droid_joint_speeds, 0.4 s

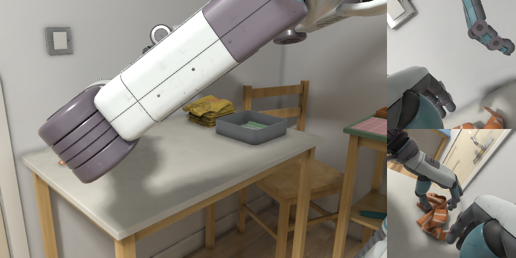R joints 85 32 -78 75 88 -52 -27, 823 -52 146, 0 0 -100, 46 89 0, 38, tips 21 29 153, 30 88 155, 6 88 155. L joints 59 35 -63 92 -4 -49 70, 843 120 77, 45 -2 -89, -89 4 -45, 53, tips 21 -21 153, 30 -95 155, 6 -95 155. Torso joints 526. Camera -117 753 439, 61 -73 -30, -77 -64 0

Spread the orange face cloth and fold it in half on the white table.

[0.00, 0.00, 0.00, 0.00, 0.00, 0.00, 0.00, 0.68, 0.000, 0.000, 0.000, 0.000, 0.000, 0.000, 0.000, 0.000, 0.000, -0.06, -0.10, 0.04, -0.10, -0.23, 0.00, 0.12, 0.55, 0.000, 0.000, 0.000, 0.000, 0.000, 0.000, 0.000, 0.000, 0.000, 0.000]
